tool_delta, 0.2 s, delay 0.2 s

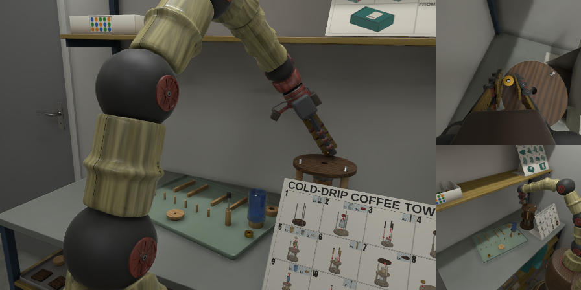R 330 281 960, 58 81 -3, -6 1 -100, 27. Base. Camera 1397, 1 28 96, 100 -2 0

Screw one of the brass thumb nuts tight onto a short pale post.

R500502498525499465511 B500500500
